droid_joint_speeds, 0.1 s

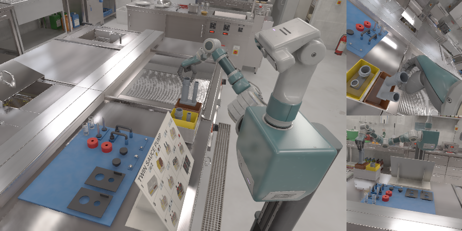R joints 130 128 -85 87 76 -90 -24, 164 -702 291, -1 0 -100, 92 -39 -1, 30, tips 15 24 124, 23 68 125, 6 69 125, -10 43 56, -22 42 51. Torso joints 850. Base. Camera 412 505 892, -13 -81 -57, -99 10 8

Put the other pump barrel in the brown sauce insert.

[0.05, 0.20, -0.36, 0.01, -0.03, 0.33, -0.12, 0.84, 0.000, 0.000, 0.000, 0.000, 0.000, 0.000, 0.000, 0.000, 0.000, 0.000, 0.000, 0.000, 0.000, 0.000, 0.000, 0.000, 0.000, 0.000, 0.00]
